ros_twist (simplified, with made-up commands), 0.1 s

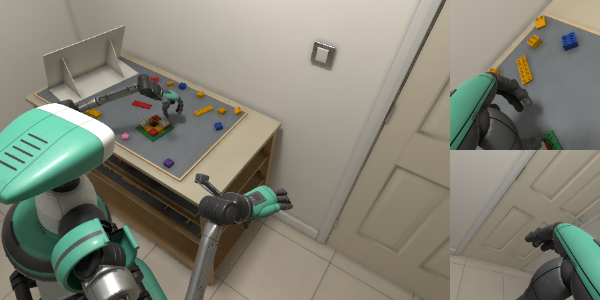R 469 -356 330, 27 0 -96, 96 1 27, 96, tips 15 -12 123, 21 106 124, 4 106 125, -13 107 122, -28 104 102. L 581 365 99, 0 1 -100, -99 -14 0, 42, tips 14 -18 124, 24 -75 126, 6 -75 125, -10 -41 63, -22 -40 58. Base. Camera 100 -685 1071, 41 55 -73, 82 -57 2

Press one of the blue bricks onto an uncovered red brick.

right_twist: {linear: {x: 0.000, y: 0.000, z: 0.000}, angular: {x: 0.00, y: 0.00, z: 0.00}}
right_gripper: {position: 0.096}
right_thumb: {thumb_x: 0.000, thumb_y: 0.000, thumb_z: 0.000}
right_index: {index_x: 0.000, index_y: 0.000, index_z: 0.000}
right_middle: {middle_x: 0.000, middle_y: 0.000, middle_z: 0.000}
right_ring: {ring_x: 0.000, ring_y: 0.000, ring_z: 0.000}
right_little: {little_x: 0.000, little_y: 0.000, little_z: 0.000}
left_twist: {linear: {x: 0.182, y: -0.122, z: -0.008}, angular: {x: -0.01, y: 0.03, z: -0.44}}
left_gripper: {position: 0.042}
left_thumb: {thumb_x: 0.000, thumb_y: 0.000, thumb_z: 0.000}
left_index: {index_x: 0.000, index_y: 0.000, index_z: 0.000}
left_middle: {middle_x: 0.000, middle_y: 0.000, middle_z: 0.000}
left_ring: {ring_x: 0.000, ring_y: 0.004, ring_z: 0.016}
left_little: {little_x: 0.000, little_y: 0.000, little_z: 0.000}
cmd_vel: {linear: {x: 0.000, y: 0.000}, angular: {z: 0.00}}
